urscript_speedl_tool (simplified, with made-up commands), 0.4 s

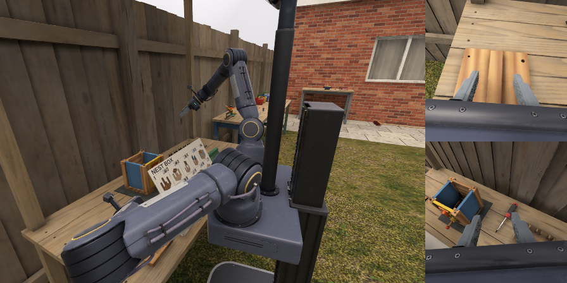R -190 272 1213, -76 64 -11, -15 0 99, 50. L -395 566 590, -70 63 34, 44 0 90, 57. Base. Camera 641, 0 35 94, 100 0 0

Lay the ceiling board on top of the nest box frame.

right: speedl(in_tool([0.000, 0.000, 0.000, 0.00, 0.00, 0.00]), a=5)
right: rq_move(139)
left: speedl(in_tool([-0.038, -0.002, 0.079, 0.00, 0.00, 0.00]), a=5)
left: rq_move(123)
set_base([0.000, 0.000, 0.000])
